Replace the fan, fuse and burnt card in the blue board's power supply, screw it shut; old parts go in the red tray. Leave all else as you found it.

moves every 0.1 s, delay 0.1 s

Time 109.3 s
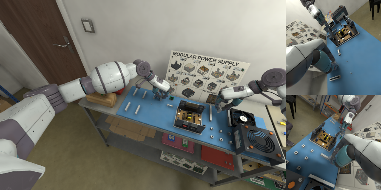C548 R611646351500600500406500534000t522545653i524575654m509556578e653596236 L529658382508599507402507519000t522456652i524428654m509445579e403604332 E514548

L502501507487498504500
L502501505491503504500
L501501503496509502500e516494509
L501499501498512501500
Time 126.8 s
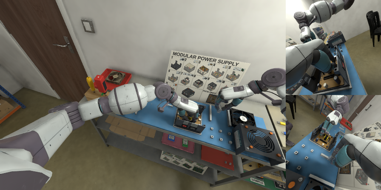C548 R611646351500600500406500534000t522545653i524575654m509556578e653596236 L565658337532593484408535518000t522456653i524431655m509446586e417623323 E514548

Lt500497500i501504499m500500506
Lt500496499m500500503
Lm500500499
Li500504499
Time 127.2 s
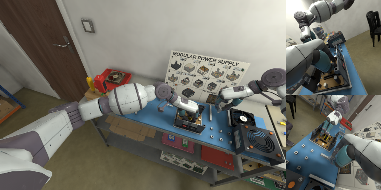C548 R611646351500600500406500534000t522545653i524575654m509556578e652596236 L565658337532593484408535518000t522455653i525432655m509446590e417623323 E514548

Lm500500496
hold
Lt500496499m500500498
hold
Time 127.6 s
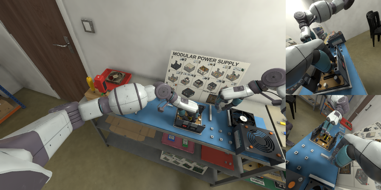C548 R611646351500600500406500534000t522545653i524575654m509556578e653596236 L565658337532593484408535518000t522455653i525432655m509446585e417623323 E514548

Lm500500499
Lt500498499i500502499
Lt500501500i500501500m500500501
Li500499500m500500501
Lt500501500
Lt500501500i500499500
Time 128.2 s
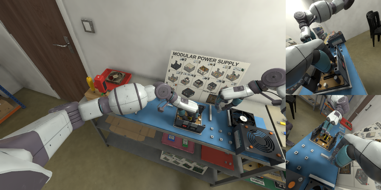C548 R611646351500600500406500534000t522545653i524575654m509556578e653596236 L565658337532593484408535518000t521456653i524431655m509446585e417623323 E514548

Lt500501500i500498500
Lt500501500
L500500501
Lt500497500i500504500m499500508
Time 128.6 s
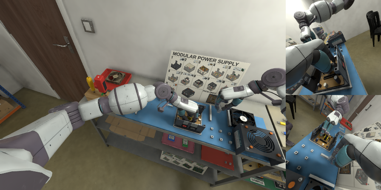C548 R611646351500600500406500534000t522545653i524575654m509556578e653596236 L565658337532593484408535518000t521457653i524429655m509446585e417623323 E514548

Lt500496500i500505500
Li501506500
Lt500499500i500503499m500500501
Lt501496499i501506498m500500498
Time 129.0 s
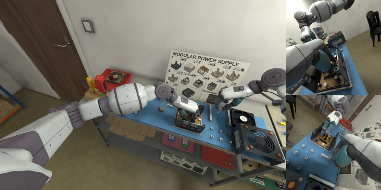C548 R611646351500600500406500534000t522545653i524575654m509556578e653596236 L565658337532593484408535518000t521456653i525432656m508446593e417623323 E514548

Lt501494498i501507497m501501496
Lt501492498i501508498
L500500500m500500496
Lm500500496
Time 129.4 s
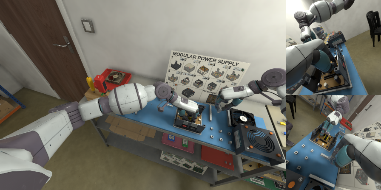C548 R611646351500600500406500534000t522545653i524575654m509556578e652596236 L565658337532593484408535518000t521455653i525432656m509446589e417623323 E514548

Lm500500496
Lm500500496
hold
Lm500500496
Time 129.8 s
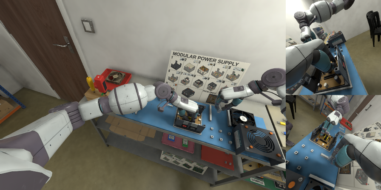C548 R611646351500600500406500534000t522545653i524575654m509556578e652596236 L565658337532593484408535518000t521455653i525433656m509446584e417623323 E514548

L500499500
L499496500
L498494500m500498498
L498492500
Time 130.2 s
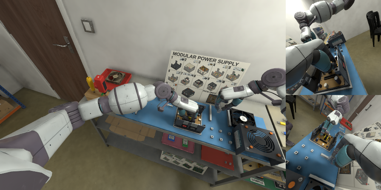C548 R611646351500600500406500534000t522545653i524575654m509556578e652596236 L565657337532593484408535518000t521455653i525433656m509446580e416622323 E514548

L498494499
hold
hold
hold
L494493507
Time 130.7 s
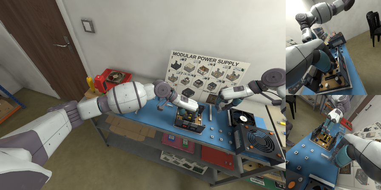C548 R611646351500600500406500534000t522545653i524575654m509556578e652596236 L564656337532593484408535518000t521455653i525433656m509444579e416622323 E514548

L486487515
L475486521
L466491520499500500500e475489499
L457494521e467489495
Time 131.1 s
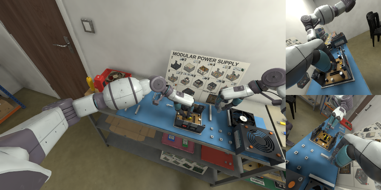C548 R611646351500600500406500534000t522545653i524575654m509556578e652596236 L555651344533593483408535518000t521455653i525433656m509444579e409618324 E514548

L450496522500500499500e462489491
L446499521500498498500e457492484
L445499521500496496500e455494479
L444499520500494494500e454494475
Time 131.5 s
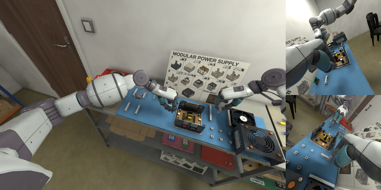C548 R611646351500600500406500534000t522545653i524575654m509556578e652596236 L534649353536592485409538515000t521455653i525433656m509444579e392615318 E514548

L444500520501493494500
L445500520501493494500
L446500521500493494500
L446501522500494494500
